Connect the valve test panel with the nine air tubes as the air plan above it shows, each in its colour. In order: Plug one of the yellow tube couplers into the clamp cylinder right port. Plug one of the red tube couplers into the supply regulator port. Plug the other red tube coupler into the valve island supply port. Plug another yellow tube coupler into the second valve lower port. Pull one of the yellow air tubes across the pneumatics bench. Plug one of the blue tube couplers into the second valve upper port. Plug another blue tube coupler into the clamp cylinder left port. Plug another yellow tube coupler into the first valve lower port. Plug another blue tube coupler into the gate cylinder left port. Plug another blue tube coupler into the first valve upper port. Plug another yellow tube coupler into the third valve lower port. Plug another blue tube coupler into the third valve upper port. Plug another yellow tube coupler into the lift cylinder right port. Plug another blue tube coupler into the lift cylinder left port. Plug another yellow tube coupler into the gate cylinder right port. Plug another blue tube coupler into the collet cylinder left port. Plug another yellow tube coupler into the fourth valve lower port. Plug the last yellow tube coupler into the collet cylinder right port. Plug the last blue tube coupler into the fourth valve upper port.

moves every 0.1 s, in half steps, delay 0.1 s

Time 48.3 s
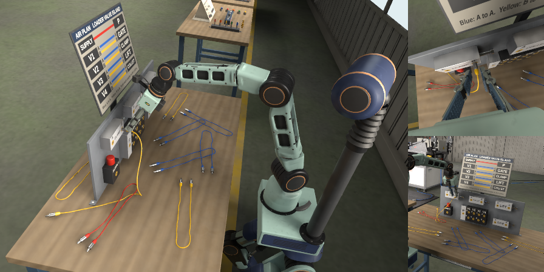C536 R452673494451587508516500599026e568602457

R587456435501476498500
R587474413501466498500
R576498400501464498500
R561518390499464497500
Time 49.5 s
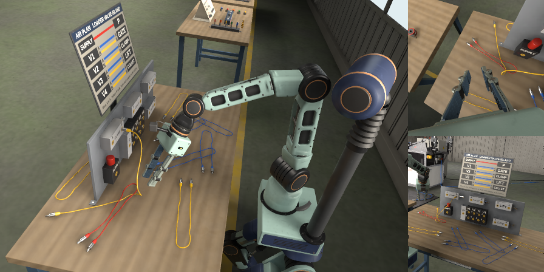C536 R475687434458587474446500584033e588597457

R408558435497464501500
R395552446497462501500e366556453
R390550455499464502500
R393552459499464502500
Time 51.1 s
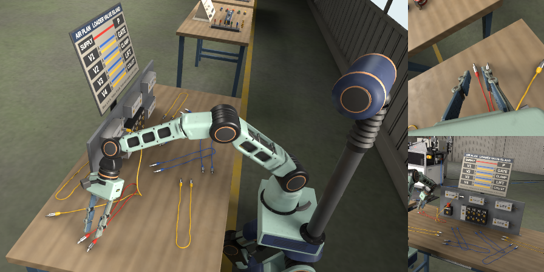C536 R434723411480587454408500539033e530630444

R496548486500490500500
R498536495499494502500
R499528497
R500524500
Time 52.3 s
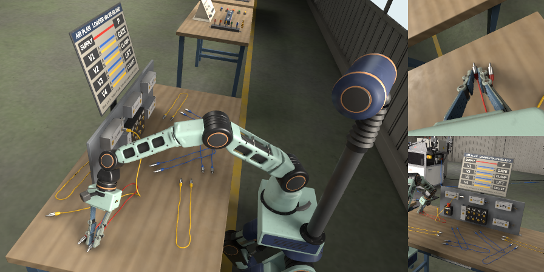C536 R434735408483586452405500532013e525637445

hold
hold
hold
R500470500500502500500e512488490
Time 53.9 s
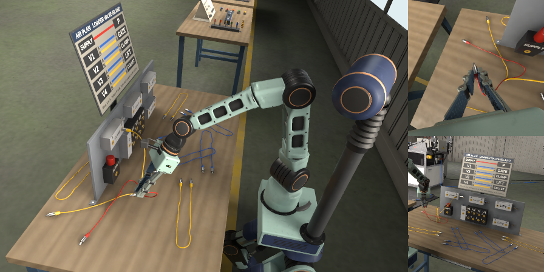C536 R469702441452586481464500593013e578599451

R491528627502552496500e481504490
R475540611501548498500e452514472
R456550595502546501500
R443550565502536501500
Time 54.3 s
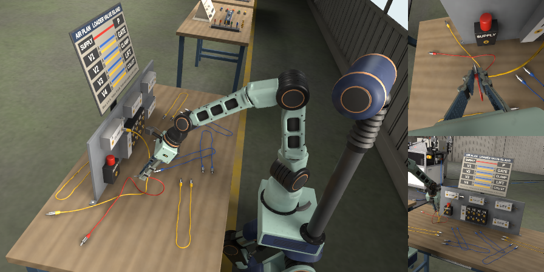C536 R466709466450587499500501600013e575600450

R434546539502524501500
R440536520502512501500
R454528509
R474514502
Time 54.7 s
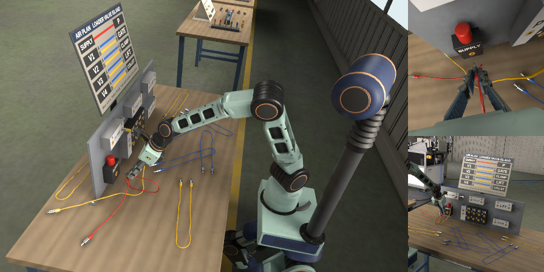C536 R453718474451587508516500599012e558608444

hold
R498500499
hold
hold
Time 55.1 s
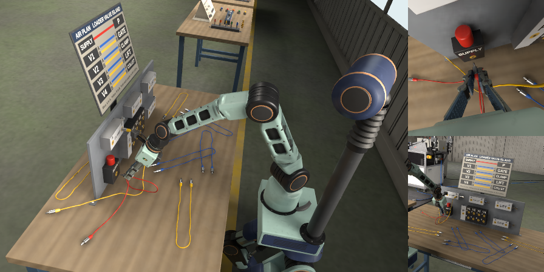C536 R451719474450586508515500599012e555609444

hold
hold
hold
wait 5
R490498502
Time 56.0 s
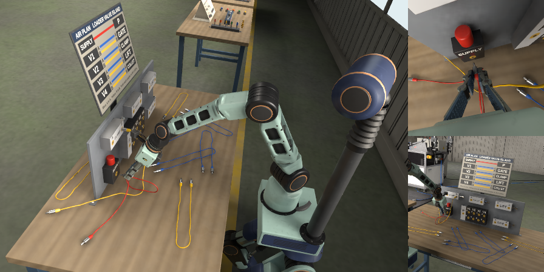C536 R451719474450586508515500599012e555609444

R483498502501500498500
R485500503
R486500501
R489500503
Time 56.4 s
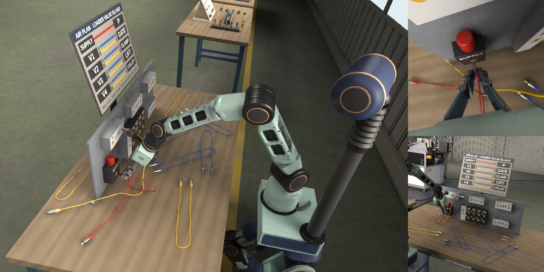C536 R448719475451587508516499599012e553611444

R488498501
R491498500
R493498501
R494498499501498503500
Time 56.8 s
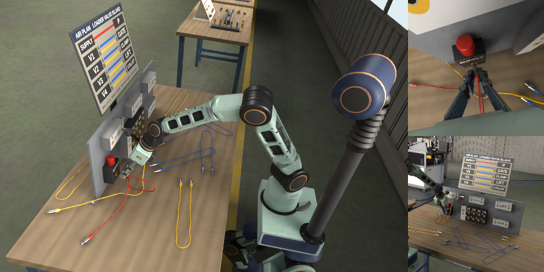C536 R446719475451587508516499599013e551612443

hold
hold
hold
hold
hold
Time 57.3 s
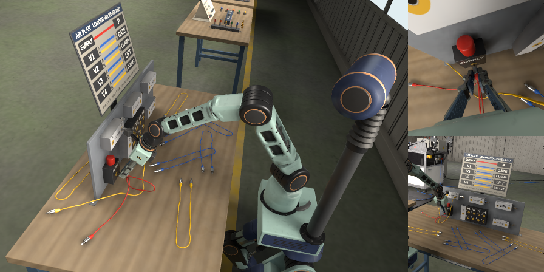C536 R446719475451587509515499599013e551612444

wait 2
R487498500
R478498502
R476498503
R475496505
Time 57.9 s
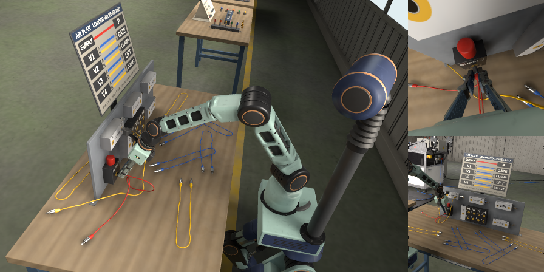C536 R445719476452587508515499599013e549613443

R470496505
R470494505
R473492504
hold
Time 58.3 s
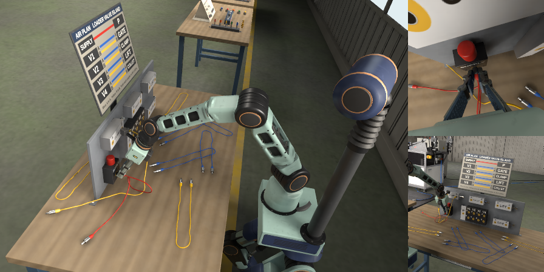C536 R443719476453588508515499599013e547614443

hold
hold
hold
hold
hold
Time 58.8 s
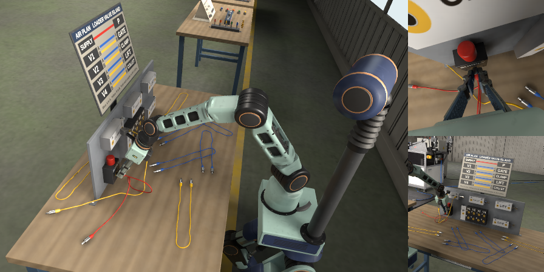C536 R443719476454588508515499599012e547615443

hold
hold
R483496502
R493498501
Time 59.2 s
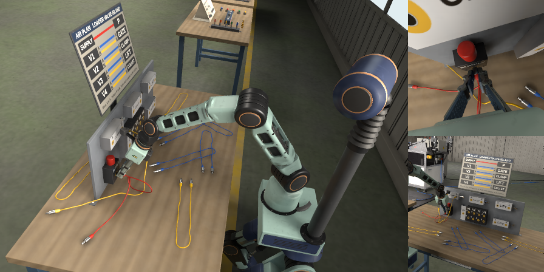C536 R443719476453588508515499599013e547615443

R497498501
R503498499
hold
R503498499
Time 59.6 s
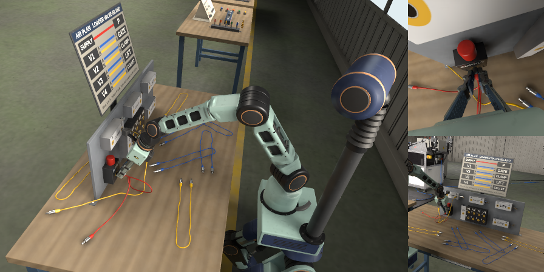C536 R444719476450586508515499599013e549613444

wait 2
R503498499500500500514
hold
R503498499
hold
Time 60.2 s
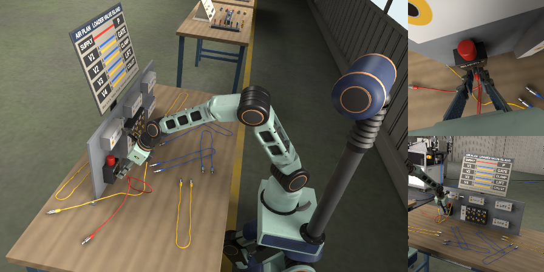C536 R444719476450586508515499599024e549613444

R512488499
R534464496
R558442485500496500500
R573432469500490500500
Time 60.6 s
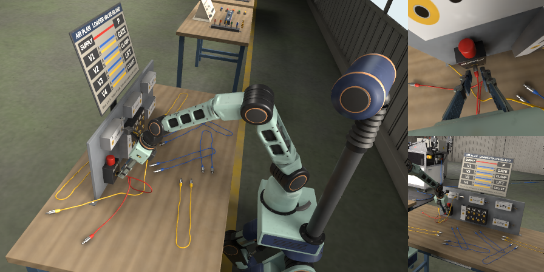C536 R447715475450586508515499599027e554610444

R580440448500480500507
R578462422499468502500
R562480397499462502500
R540490378501460503500
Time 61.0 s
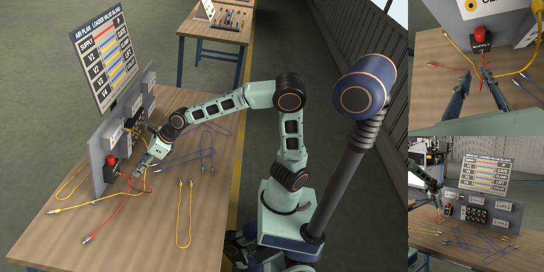C536 R463703464448585501500499600034e575600449

R512496372499460502500
R485502372499458502500
R452506386499460502500e445516459
R422512404497460501500e415530455
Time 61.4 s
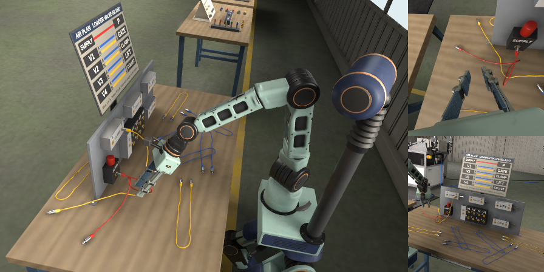C536 R467702438448584485470498596034e580599450

R397518425496460503500e394544466
R385522448495460504500e381556482
R387536460495460504500
R401556470495462504500
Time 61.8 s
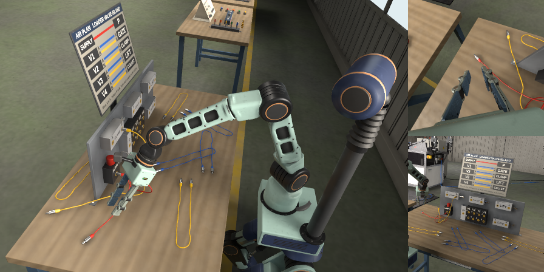C536 R447706420454584470444499583034e558608442

R425572478495468504500
R464574490497480505500
R489554499497492505500
R499526502
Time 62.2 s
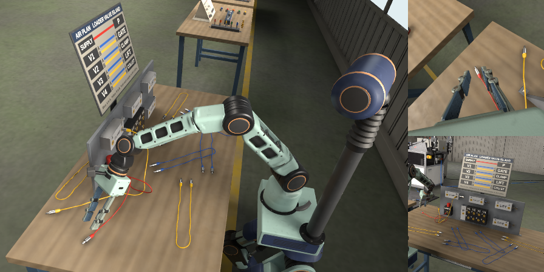C536 R432720415462583459426499567034e538622443

R498506504
R500500500500500500500
hold
hold
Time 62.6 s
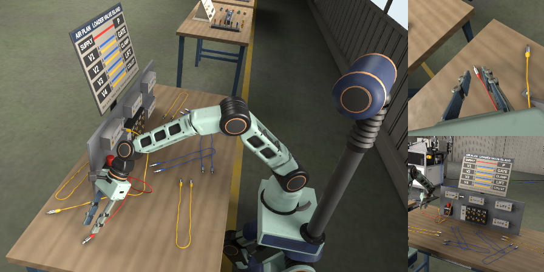C536 R432723416461582458426499567034e536623445

R495522497500486500491
R490542493500472500500
R489550494498472499500
R494540494498480499500
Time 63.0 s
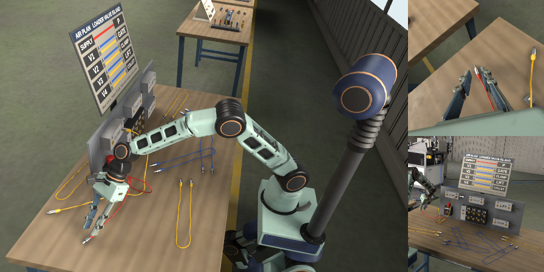C536 R431728415466582454419499559025e532628446

R498530499500490500500
R500524500
R500512500
hold
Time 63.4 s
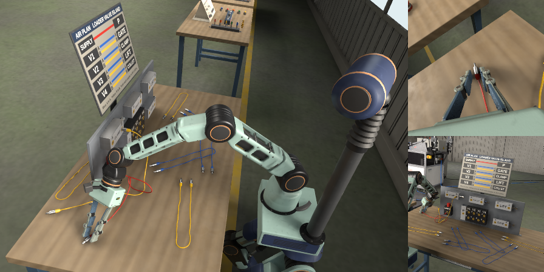C536 R430734414471582451414500551025e527633448

hold
R500506500500502500490
R500506500500502500490
R500506500500500500490
R497504501502500501480
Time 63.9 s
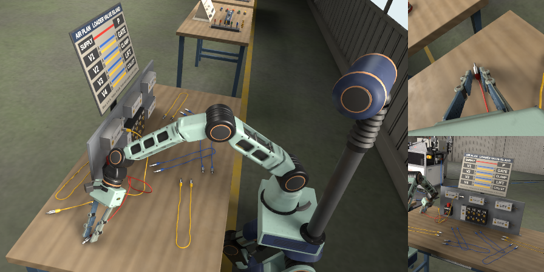C536 R430735414470582450414500551020e527633448

hold
R499504502
hold
hold
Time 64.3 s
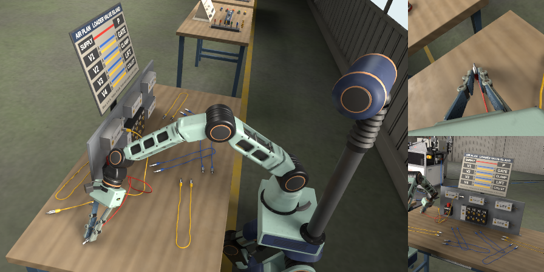C536 R430735414470582451414499551013e527633448

hold
hold
R500472500501502498500e513486489
R505438503501506498500e528468486
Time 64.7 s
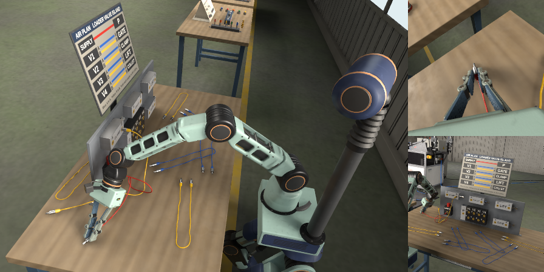C536 R430735414470582451414499551013e527633448

R527410510500516500500e558438490
R552406521500524500500e582416494
R576412532500528500500
R592428540501528498500
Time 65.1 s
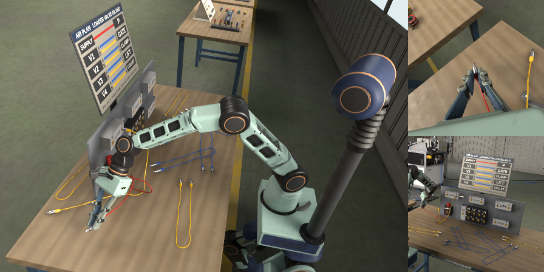C536 R436718416464582454420499561012e539620446

R603438544501528498500
R603442544502528496500
R601448552502530496500
R599452562500530496500
